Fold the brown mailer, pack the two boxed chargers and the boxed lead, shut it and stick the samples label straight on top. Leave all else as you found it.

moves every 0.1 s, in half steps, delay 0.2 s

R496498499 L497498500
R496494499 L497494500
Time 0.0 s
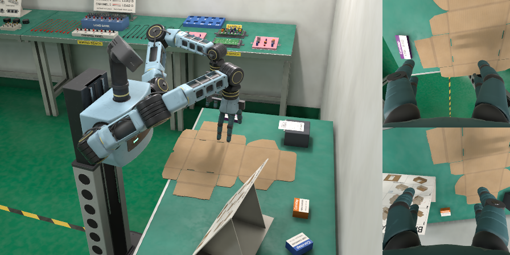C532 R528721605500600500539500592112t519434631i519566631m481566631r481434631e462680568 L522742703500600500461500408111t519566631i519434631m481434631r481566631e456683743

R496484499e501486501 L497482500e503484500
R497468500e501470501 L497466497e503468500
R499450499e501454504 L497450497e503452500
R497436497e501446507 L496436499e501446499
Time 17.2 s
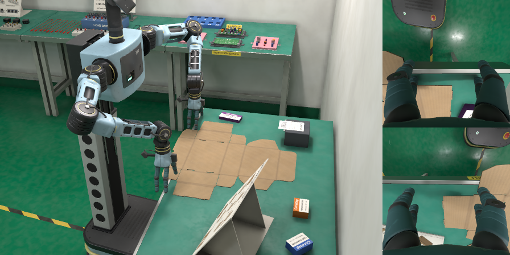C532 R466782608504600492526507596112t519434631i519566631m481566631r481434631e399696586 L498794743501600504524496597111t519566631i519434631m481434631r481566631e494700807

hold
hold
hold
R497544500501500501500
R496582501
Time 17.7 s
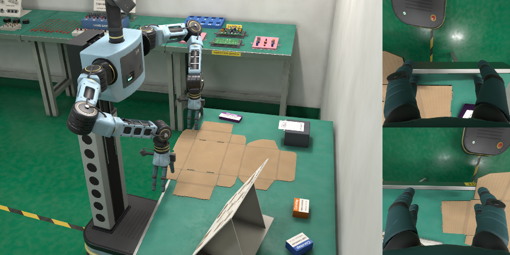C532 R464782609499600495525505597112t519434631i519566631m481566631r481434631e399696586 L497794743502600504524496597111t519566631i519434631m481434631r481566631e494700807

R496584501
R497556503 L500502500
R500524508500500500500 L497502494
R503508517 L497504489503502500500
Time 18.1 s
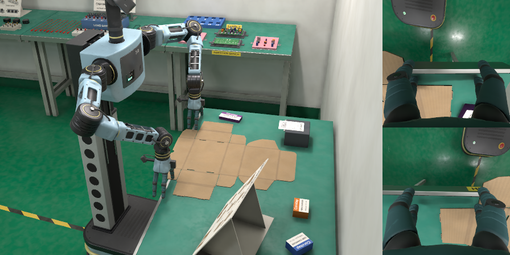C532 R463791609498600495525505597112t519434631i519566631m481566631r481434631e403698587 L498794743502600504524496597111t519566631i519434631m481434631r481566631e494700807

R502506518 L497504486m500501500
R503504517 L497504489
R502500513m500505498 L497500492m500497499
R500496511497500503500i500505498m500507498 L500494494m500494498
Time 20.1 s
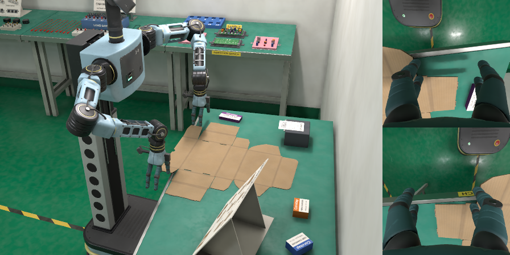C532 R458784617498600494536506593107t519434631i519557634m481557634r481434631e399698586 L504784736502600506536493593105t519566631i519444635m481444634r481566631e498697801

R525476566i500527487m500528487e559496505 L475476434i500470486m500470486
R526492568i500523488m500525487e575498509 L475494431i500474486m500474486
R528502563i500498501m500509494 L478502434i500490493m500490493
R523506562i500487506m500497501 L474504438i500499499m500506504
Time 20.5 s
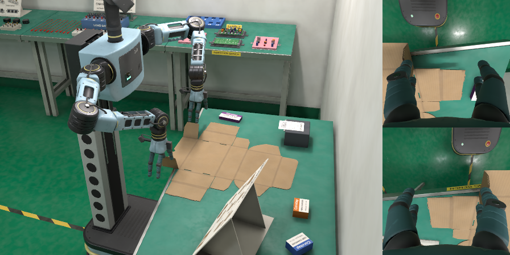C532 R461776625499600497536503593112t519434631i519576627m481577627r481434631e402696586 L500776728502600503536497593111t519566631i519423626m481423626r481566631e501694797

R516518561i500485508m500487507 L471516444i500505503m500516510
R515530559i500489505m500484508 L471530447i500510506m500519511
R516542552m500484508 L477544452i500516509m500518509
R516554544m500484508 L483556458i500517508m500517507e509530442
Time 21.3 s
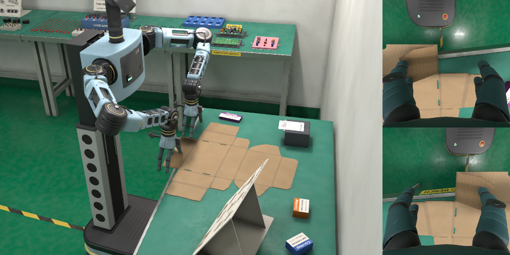C532 R468785643498600496536504593112t519434631i519566631m481578625r481434631e423701592 L494785709502600504536496593111t519566631i519425627m481425627r481566631e507700775

L499514501i500500501
Rm500494502 Li500498500m500505502
Rm500495501 Li500497499m500504502
R499504499m500497501 L500506503m500503502
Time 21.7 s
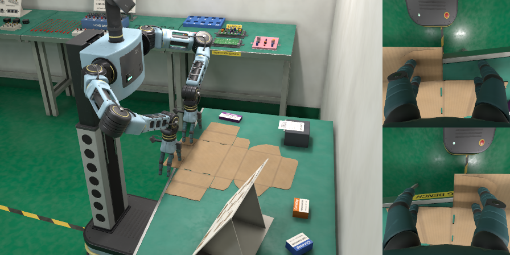C532 R469791645499600497536503593112t519434631i519566631m481561633r481434631e425704593 L493791708502600503536496593111t519566631i519437632m481439632r481566631e507703773

R499474496m500498501 L500474503i500497498m500502501
R497436494m500499501 L501436504i500497499m500501501
R496396493m500501500 L501396507m500500501
R498380487m500503499e474446483 L507380513i500499500m500498500
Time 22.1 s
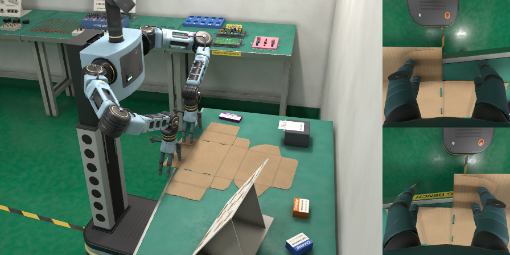C532 R469791645499600497536503593112t519434631i519566631m481560633r481434631e425704593 L493791708502600503536497593111t519566631i519435631m481439633r481566631e507703774

R519400455m500505498e474448486 L544400524i500501500m500495498
R547432417m500505498e473464488 L591432533m500495498
R571470390m500504498e486480494 L628472535m500496498
R585498379m500503499 L646500534
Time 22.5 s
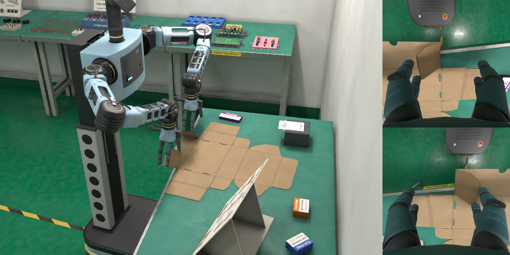C532 R469774642498600496536504593112t519434631i519566631m481562633r481434631e421696590 L495774709502600504536495593111t519566631i519433631m481438633r481566631e507695778

R589520377 L649520531
R588530379 L647530532e500512497
R588536379 L647536532e504516482
R589538380 L646540531e505520472
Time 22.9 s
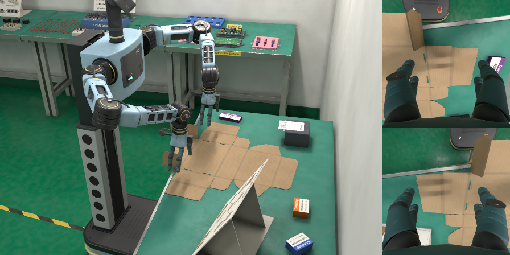C532 R482772623497600496536504593112t519434631i519566631m481566631r481434631e420694590 L517772714501600505536495593111t519566631i519434631m481435631r481566631e506693784

R589544383 L646544528e508528455
R589550389 L642550524e509538436
R578564409 L620564514499500496500e506548425
R566574436 L592574506
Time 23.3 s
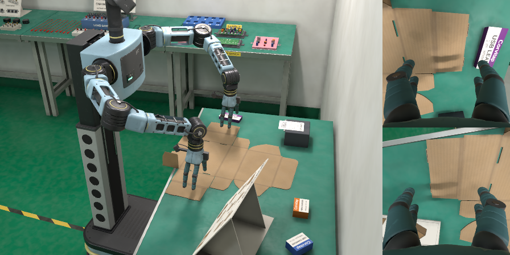C532 R497778604496600497536504593112t519434631i519566631m481566631r481434631e428698593 L541778719500600505536495593111t519566631i519434631m481434631r481566631e507697780

R541558464 L555560501
R520534486
hold
hold
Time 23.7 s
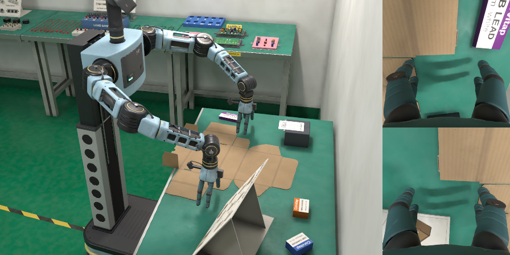C532 R509789591496600497536504593112t519434631i519566631m481566631r481434631e439705602 L559789720500600505536495593111t519566631i519434631m481434631r481566631e507704768

hold
hold
hold
hold
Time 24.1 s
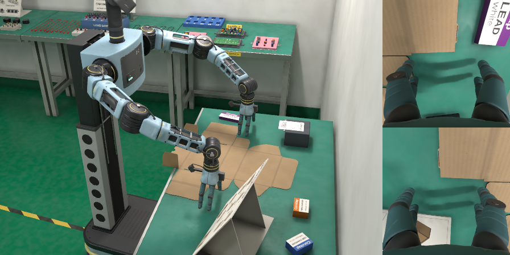C532 R510790591497600496536505593112t519434631i519566631m481566631r481434631e440706603 L560790720502600505536495593111t519566631i519434631m481434631r481566631e507705767

L497500503
hold
hold
hold
R497510503 L501510501
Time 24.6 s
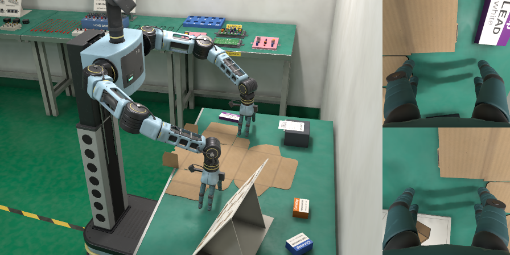C532 R510791591497600496536505593112t519434631i519566631m481566631r481434631e440706603 L560791720502600505536495593111t519566631i519434631m481434631r481566631e507706767

R496518504500502500500 L501518501500502500500
R496522504 L501522501
R496518504 L501518499
R499510510 L496512493
R502506516 L491508486
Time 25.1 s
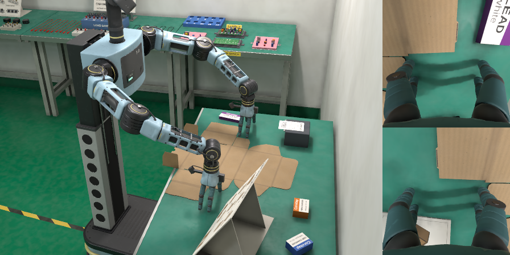C532 R510793591497600496536505593112t519434631i519566631m481566631r481434631e441708604 L560793721502600505536495593111t519566631i519434631m481434631r481566631e507707766

R504506518 L491506483
R504504516i500501500 L493506485m500498499
R503500511 L494502489m500495498
R502494510i500503499m500506498 L496496490i500497499m500493498
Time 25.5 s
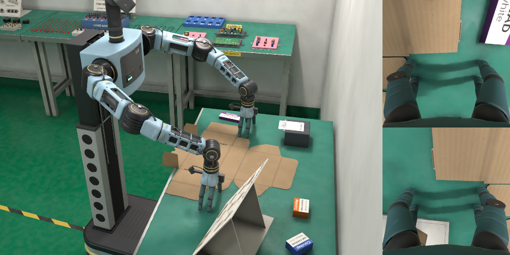C532 R510794592498600496537504593112t519434631i519565631m481563632r481434631e441708605 L560794719502600504536496593111t519566631i519436631m481438632r481566631e507708764

R502488510m500506497 L494488492i500495499m500492497
R502480510i500506498m500507497 L494482492i500493498m500492497
R503474514i500507497 L491474489i500492497m500490496
R504466518i500509496m500509496 L490468485i500490496m500489496
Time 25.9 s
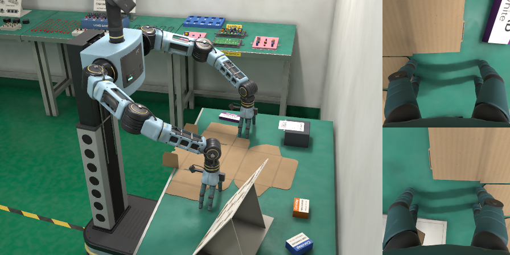C532 R510793593497600496537505593111t519434631i519562633m481562633r481434631e441708604 L560793718502600504537495593111t519566631i519439633m481439633r481566631e507708764

R506460525i500510496m500511496 L487460479i500489496m500488495
R507456530i500512495m500513495 L486456472i500487495m500486495
R512452537i500515494m500516494e507474501 L484452465i500485494m500483494
R515452542i500517493m500518493e514474506 L480450458i500482493m500481493
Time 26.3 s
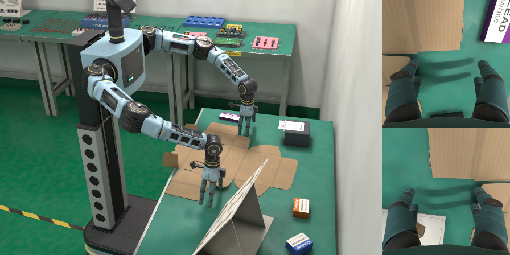C532 R511789595497600495537506593108t519434631i519558633m481559633r481434631e441705603 L559789717502600505536494593108t519566631i519441634m481441633r481566631e507705765

R518456551i500520492m500521492 L477454449i500479492m500478491
R520462559i500522492m500522491 L474462441i500478490m500476489e502480466
R525476566i500522491m500523490 L471476432i500477489m500476488e501486453
R526492570t500502500i500511496m500511495r500502500 L470492428t500498500i500489494m500489494r500498500
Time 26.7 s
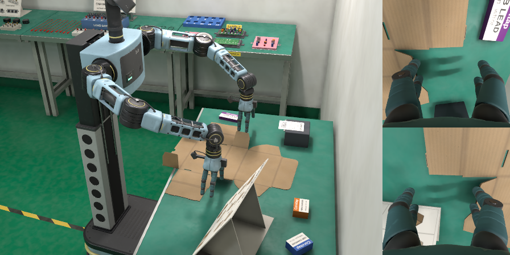C532 R513779599498600495537505593107t519434631i519558633m481558634r481434631e441701603 L557779713503600505536495593107t519566631i519443634m481442635r481566631e508701765

R526506568t500507502i500485505m500486505r500510503 L471506432t500493502i500514505m500514505r500490503
R523510568t500515504i500466510m500466511r500523505 L471510435t500485504i500534511m500534511r500476505
R522524566t500526505i500449509m500450510r500540504 L471524438t500474504i500550510m500551510r500459504
R520544562t500527502i500446503m500447504r500543500 L474544441t500472502i500554504m500554504r500457499
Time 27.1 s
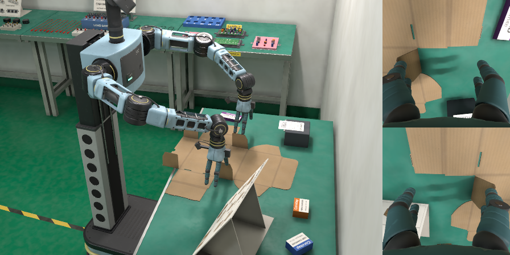C532 R517776610498600498537503593112t519436632i519576627m481576626r481437632e445699605 L553776701501600503537497593111t519564632i519424626m481424626r481563632e508699758

R518566554t500525499i500446497m500446498r500540494 L477566449t500474499i500555498m500555498r500460493
R513586541t500519495i500449490m500449490r500529489 L483586458t500479494i500552490m500553490r500471488
R509604525t500478496i500508497m500507496r500464497 L488604472t500523496i500494497m500494496r500536497
R510508496501500501500t500490497i500490496m500489495r500475499 L510508496501500501500t500509498i500517496m500518495r500521500
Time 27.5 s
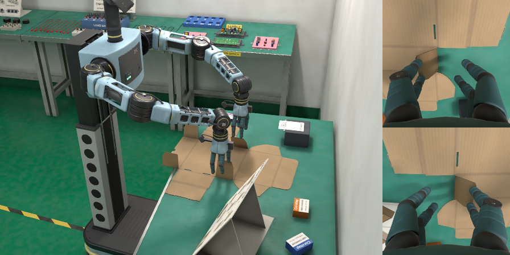C532 R522776622501600501537498593066t519467635i519549634m481549635r481480635e450701611 L548776689501600498536502593067t519533635i519450634m481450634r481519634e506702750

R507488490t500482498i500495497m500495497r500466500 L511488503500500500500t500502499i500526497m500526496r500518501
Rt500490498i500491500m500490500r500480498 Li500538498m500539497
R496486504i500496500m500496500 Li500534496m500534495
Ri500500501 Li500529496m500529495
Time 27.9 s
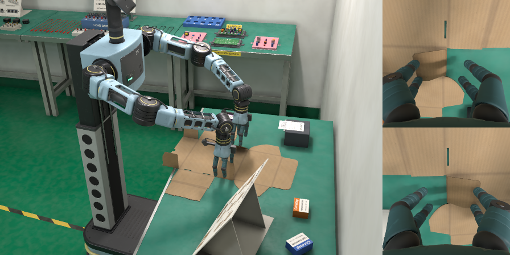C532 R525781625502600505538495593079t519458632i519554630m481554630r481462632e450705613 L548781684498600495536505593072t519537632i519449630m481449630r481533632e505705747

Rm500500501 L500506508i500526496m500505501
Rt500499500i500501501m500502501 L501508507i500524496m500493504
L501506507i500524497m500489505
Ri500501501m500502501 Lm500492503
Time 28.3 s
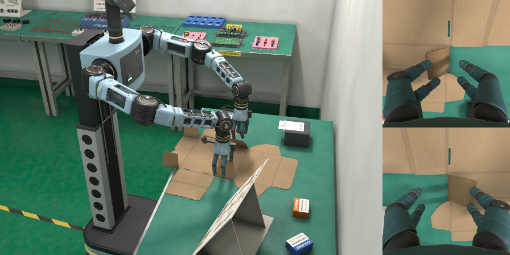C532 R524779625502600504538496593087t519448631i519551630m481551630r481448632e450704613 L547778683499600494535506593048t519531631i519466629m481481626r481531631e505704748

L502506510
L502508510m500496501
L500506508i500519498m500495501
Ri500501500 Lm500494501
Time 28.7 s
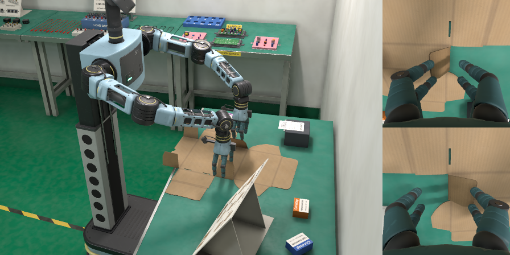C532 R524779625502600503537496593088t519447631i519552631m481553631r481447632e451704613 L547777683499600495535505593043t519531631i519471629m481473631r481531631e505704747

L500506506i500518498m500493501
L500504506m500492501
R500494503m500499500 L500502506t500499499i500518497m500493500r500498500
R500470503e500480497 L501486507i500517497e501486496
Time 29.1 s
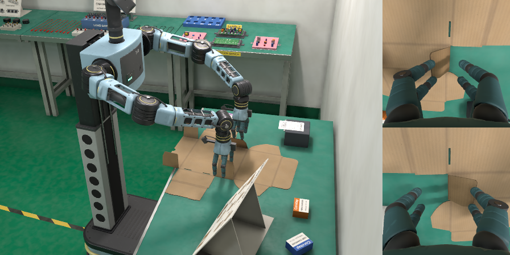C532 R524779625502600503537496593089t519447631i519552631m481553631r481447632e451704613 L547777683499600495535505593042t519531631i519472631m481473631r481531631e505703747

R497446497497500500500t500503500i500498500m500497500r500502499 L502470513504502499500t500502500i500513498m500488500r500502500
R481440471490500504500t500507501i500490501m500490501r500508501 L505464535513502496500i500506499m500496500
R463450438485498507500t500516501i500477501m500477501r500521501 L511464561521504493500t500505500i500489501m500498500r500505500
R452470414485498507500t500502500i500497500m500497500r500503500 L519476586520504494500t500505500i500481502m500499500r500505500
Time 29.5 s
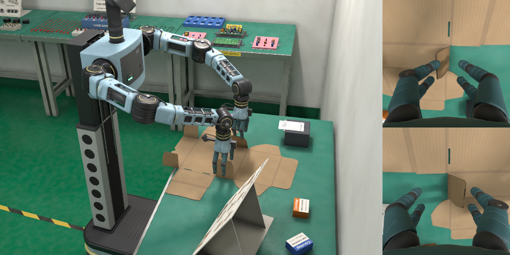C532 R525776625502600503537497593088t519448631i519552631m481552631r481448631e450701612 L548775684499600496535504593029t519530631i519484629m481467631r481530631e505701747

R452490406t500508499i500490499m500489499r500511499 L529490602513502496500i500481502
R458508411t500497499i500506499m500506499r500495499 L535506604t500505500i500484501m500496500r500505500
R465520424t500500499i500501499m500501499r500499499e474506478 L535520599t500504500i500490500m500496500r500505500e505502561
R474532444t500499500i500504500m500504500e486510489 L528532580t500506500i500491500m500494500r500507500e502508541
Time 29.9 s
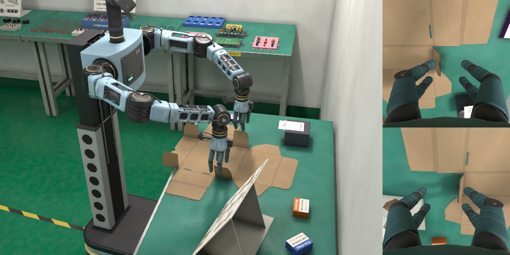C532 R519770613499600495536505593067t519457631i519541632m481540632r481459632e445697605 L551771695503600505537494593048t519536631i519471631m481464631r481535631e507698755

R484538462 L519538558r500505500
R488530480i500501500 L509530534
hold
hold
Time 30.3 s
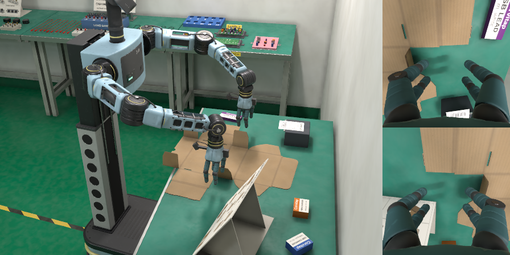C532 R514774603498600495536505593068t519457631i519542631m481542631r481458631e441698602 L556775709503600506537493593066t519541631i519459631m481459631r481541631e508698763

R497500500
hold
hold
R504520516 L496516490499500501500
R509538528 L491534480
